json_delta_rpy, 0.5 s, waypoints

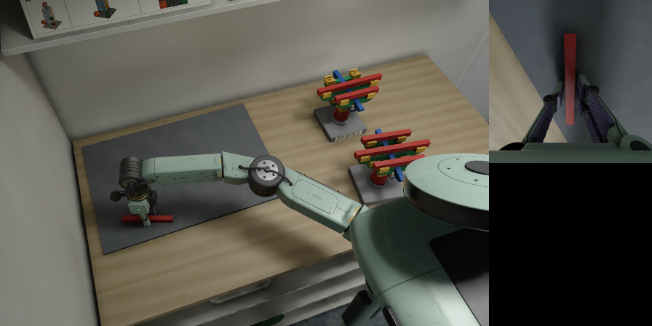R 618 578 33, 0 0 -100, 95 -32 0, 22. Base. Camera -98 515 1250, 55 -20 -81, -32 -95 1

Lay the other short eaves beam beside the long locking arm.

{"arm": {"position": {"x": -0.4, "y": 0.4, "z": 0.2}, "grip": 0.00}}
